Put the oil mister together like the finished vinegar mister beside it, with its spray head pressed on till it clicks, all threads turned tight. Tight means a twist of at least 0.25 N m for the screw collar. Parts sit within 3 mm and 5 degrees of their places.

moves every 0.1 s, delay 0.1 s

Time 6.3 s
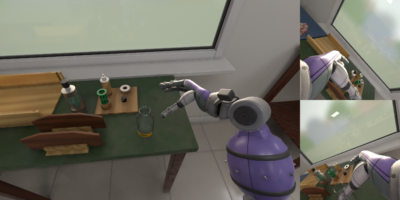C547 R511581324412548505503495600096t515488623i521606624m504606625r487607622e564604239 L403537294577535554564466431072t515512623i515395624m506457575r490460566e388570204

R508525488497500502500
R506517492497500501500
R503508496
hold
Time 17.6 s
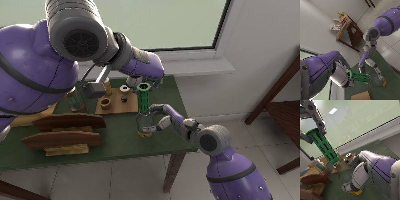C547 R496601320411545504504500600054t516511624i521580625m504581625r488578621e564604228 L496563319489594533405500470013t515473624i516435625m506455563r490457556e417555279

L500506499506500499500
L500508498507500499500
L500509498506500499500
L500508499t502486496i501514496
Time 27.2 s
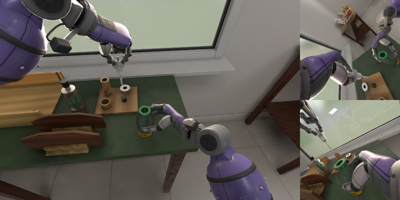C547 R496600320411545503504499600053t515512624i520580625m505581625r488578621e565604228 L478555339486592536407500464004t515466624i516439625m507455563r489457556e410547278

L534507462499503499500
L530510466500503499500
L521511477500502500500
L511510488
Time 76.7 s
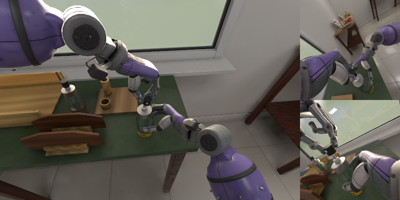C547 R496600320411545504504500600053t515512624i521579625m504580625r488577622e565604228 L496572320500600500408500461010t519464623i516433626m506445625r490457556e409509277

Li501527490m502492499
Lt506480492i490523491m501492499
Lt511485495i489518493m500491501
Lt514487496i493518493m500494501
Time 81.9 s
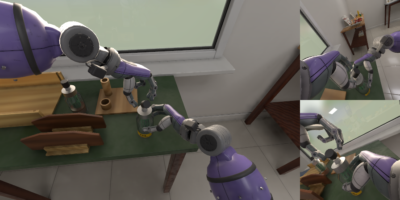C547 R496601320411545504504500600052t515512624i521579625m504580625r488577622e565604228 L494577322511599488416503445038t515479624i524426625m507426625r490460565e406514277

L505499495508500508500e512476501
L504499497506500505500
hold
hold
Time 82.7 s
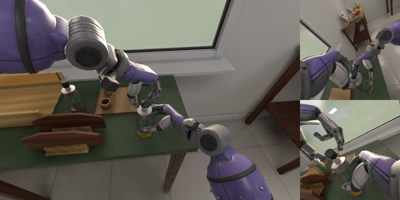C547 R496601320411545504504500600052t515512624i521579625m504580625r488577622e565604228 L495576320498600503416500445038t515479624i524427625m506427625r490460566e411504277

L503501496513499509500
L503502496514500509500
L502501496514500510500
L502501497514499510500
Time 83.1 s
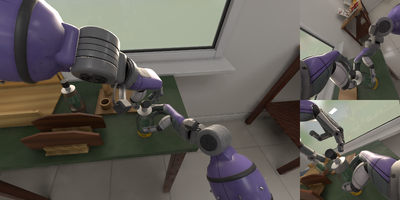C547 R496601320411545504504500600052t515512624i521579625m504580625r488577622e565604228 L496576319485597521417500444038t515479624i524427625m506427625r490460566e415500278

L503501497514499510500e518496508
L503502497514500509500
L502502497514500509500
L502503496514499510500
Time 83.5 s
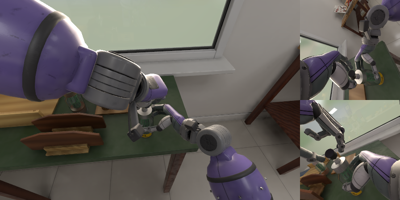C547 R496601320411545504504500600052t515512624i521579625m504580625r488577622e565604228 L496576319472587540417500444038t515479624i524427625m506427625r490460566e422499281

L503502496513499510500
L503502497512499509500e522506510
L502501498511500507500e515513509
L501501499507500505500e507514507
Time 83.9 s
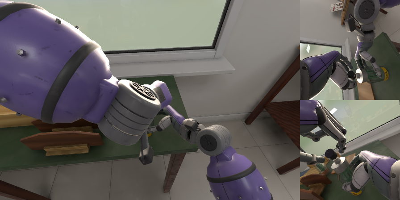C547 R496601320411545504504500600052t515512624i521579625m504580625r488577622e565604228 L497577318461574555418500442038t515479624i524427625m506427625r490460566e431501285

L500501499504500503500
hold
hold
hold
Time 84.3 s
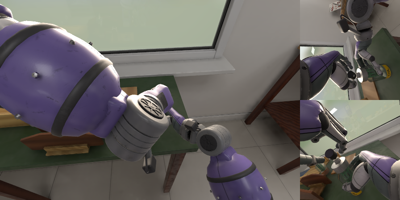C547 R496601320411545504504500600052t515512624i521579625m504580625r488577622e565604228 L497577318458567560418500443038t515479624i524427625m506427625r490460566e433505287

Lt500496500i500505500m500505500
hold
Lt500496500i500505500m500505500
Lt500496500i500505500m500505500
Lt500496500i500505500m500505500
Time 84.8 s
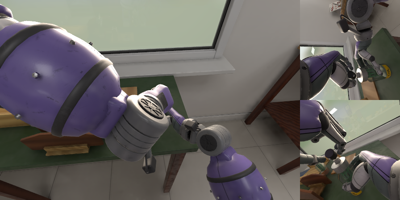C547 R496601320411545504504500600052t515512624i521579625m504580625r488577622e565604228 L497577318458567560418500443029t515476624i524432625m506431625r490460566e433505287

Lt500496500i500505500m500505500
Lt500496500i500505500m500505500
Lt500496500i500505500m500505500
Lt500501500i500501500m500502500
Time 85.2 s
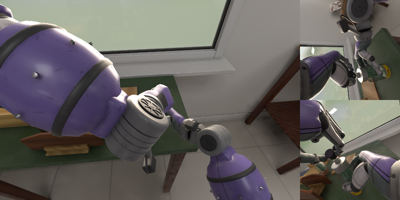C547 R496601320411545504504500600052t515512624i521579625m504580625r488577622e565604228 L497577318458567560418500443020t515472624i524437626m506437625r490460566e433505287

Lt500493498i499503498m500502498
Lt501486496i499506498m500505497r500500497
Lt502480494i499509497m500508496
L500499500t502482494r500500497e498504500
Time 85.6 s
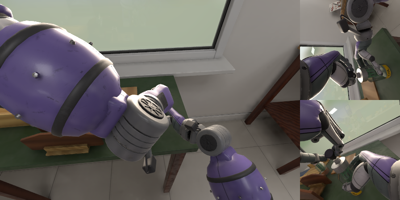C547 R496601320411545504504499600052t515512624i521579625m504580625r488577622e565604228 L497577318458567560418500443017t515471624i524439625m506438625r490460565e433505287

L501496499i498510497m499509497r500500497e494507501
L500495499497500498500e488508499
L499494502492500494500r500500497e480506495
L498496503487500491500r500499497e474506492
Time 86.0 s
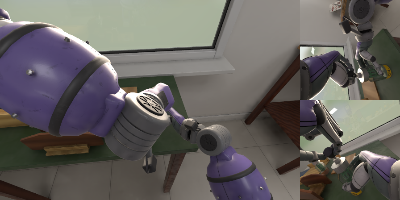C547 R496601320411545504504499600052t515512624i521579625m504580625r488577622e565604228 L497575317458569560418500443016t516469624i524439625m506439625r490459561e431507287

L497495504485500490500e472500489
L496496505484500489500
L497496505484500489500r500499498
L497495506484500488500
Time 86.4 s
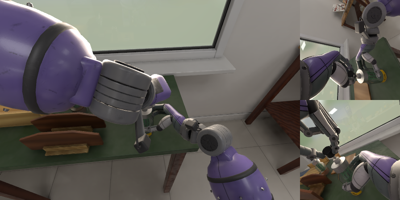C547 R496600320411545504504499600052t515512624i521579625m504580625r488577622e565604228 L497573318469584544418499443016t515469624i524439625m506439625r490459558e420507283

L496498505484500488500
L496498505484500488500
L496499505484500489500
L497500506485500489500e488505494
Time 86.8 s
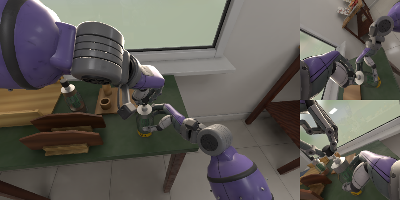C547 R496600320411545504504499600052t515512624i521579625m504580625r488577622e565604228 L496572319484596522418500443016t515469624i524439625m506439625r490458556e412508279

L497501505487500490500
L498501504490500493500
L498501502493500495500
L499499501496500497500
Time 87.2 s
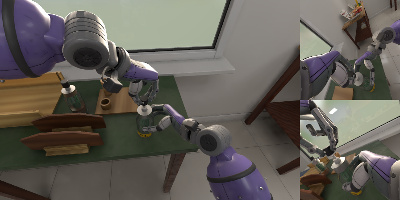C547 R496601320411545504504499600052t515512624i521579625m504580625r488577622e565604228 L495574320497600504418500443016t515469624i524439625m506439625r490458556e408512277

hold
hold
hold
L501503500t502475491i498514495m500512494r500499500
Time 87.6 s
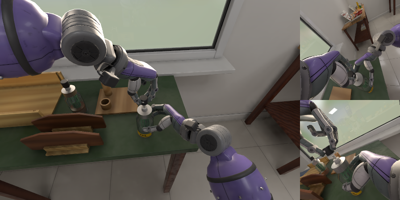C547 R496601320411545504504499600052t515512624i521579625m504580625r488577622e565604228 L495573320500600500418500443016t515469624i524439625m506439625r490458556e407513277

L502506499t503470487i497517493m500515492
L501509499t503469487
L500509500t503468487i497517493m499515493
L500508501r500500499
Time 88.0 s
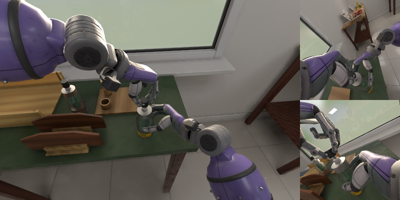C547 R496601320411545504504499600052t515512624i521579625m504580625r488577622e565604228 L495576320500600500418500443015t515469624i523440625m507439625r490457556e407514277

L500509500
L500510500
L500512500
L500513500
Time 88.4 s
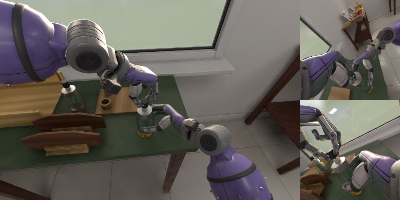C547 R496601321411545504504499600052t515512624i521579625m504580625r488577622e565604228 L495577320500600501418501443014t514470624i524441625m506440624r490457555e408515278

L500512500
Lt506468486i497515494
L500511500
hold
hold
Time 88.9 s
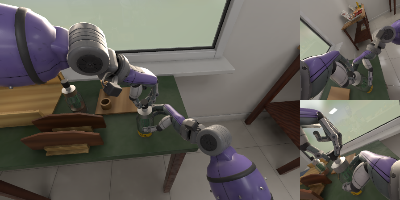C547 R496601321411545504504499600052t515512624i521579625m504580625r488577622e565604228 L496578321500600501418501443014t514470624i524441625m506440624r490457555e408516278

L500507500500500502500
L500504500501500504500
L501502499502500504500
L501500499502500504500e506492502
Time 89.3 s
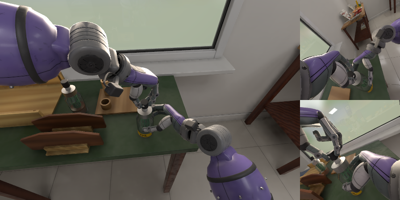C547 R496601320411545504504499600052t515512624i521579625m504580625r488577622e565604228 L496578320498600502418499443015t514470624i524441625m506440624r490457555e408515278

L501499500
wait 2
Lt503475491i498512496m499512495
Lt501491498i499504499m500504499
Lt500501500i500499500m500499500
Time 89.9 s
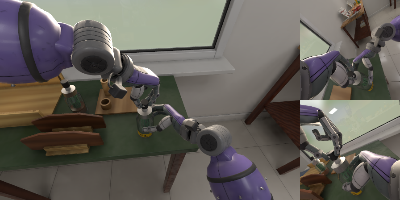C547 R496601320411545504504499600052t515512624i521579625m504580625r488577622e565604228 L496578320494600504418498443015t514470624i524440625m506439625r490457555e410513279

Lt500501500i500499500
Lt500501500i500498500m500498500
Rt500542487i500478496r500493498 Lt500501500i500498500m500498500
Lt501505500i500493500m500494500r500501502
Lt501511500i500488500m500489500r500501505
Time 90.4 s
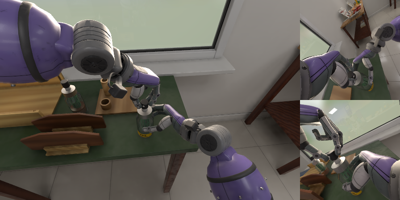C547 R496601320411545504504499600052t515512624i521579625m504580625r488577622e565604228 L496578320494600504418498443020t514473624i524438625m506437625r490457555e410513279

Li500488500m500488500r500502508
Rr501494499 Lm500492500r500502507
Lt500502500r500501505
Li499498500
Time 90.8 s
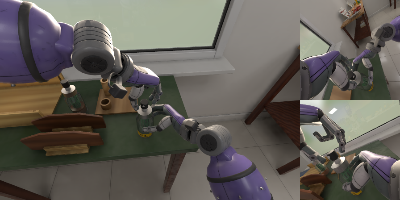C547 R496601320411545504504500600052t515512624i522579625m504580625r488577621e565604228 L496578320494600504418498443043t515483624i524425625m506425625r490459563e410513279

Lr500500502
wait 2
Lt500495500i500505500m500505500
hold
Li500505500m500505500
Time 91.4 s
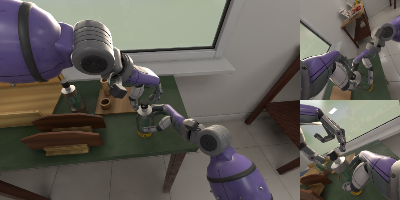C547 R496601320411545503504500600052t515512624i522579625m504580625r488577621e565604228 L496578320494600504418498443043t515482624i523424625m506425625r490460566e410513279

Lt500496500i500505500m500505500
Li500505500m500505500
Lt500496500i500505500m500505500
Lt500496500i500505500m500505500
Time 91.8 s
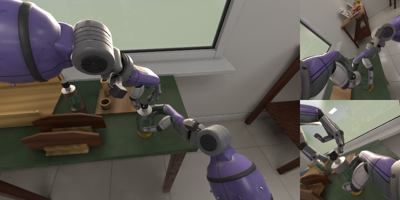C547 R496601320411545503504500600052t515512624i522579625m504580625r488577621e565604228 L496578320494600504418498443030t515477624i523431625m506432625r490460566e410513279

Lt500496500i500505500m500505500
Lt500496500i500505500m500505500
Lt500496500i500505500m500505500
Lt500498500i500505500m500501500
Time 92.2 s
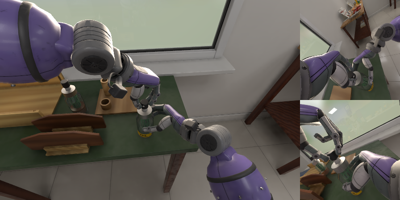C547 R496601320411545503504500600052t515512624i522579625m504580625r488577621e565604228 L496578320494600504418498443021t515473624i523437626m506437625r490460566e410513279

Lt500501500i500506500
Lt501494499i500503499m500504499
Lt501484495i499506497m500508496r500500497
Lt502480494i498507496m500510496
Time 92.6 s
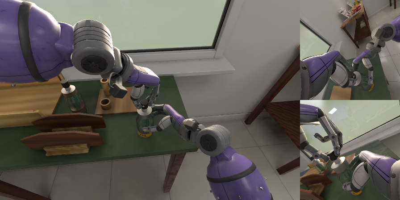C547 R496601320411545503504500600052t515512624i522579625m504580625r488577621e565604228 L496577320494600504418498443019t515473625i524441626m506438626r490460566e410513279

Rt501542488r500495499 Li498508497r500500497
L499500500499500499500i498509497m499510496r500500497
L499499501497500497500r500500497
L498498501496499496500r500500497
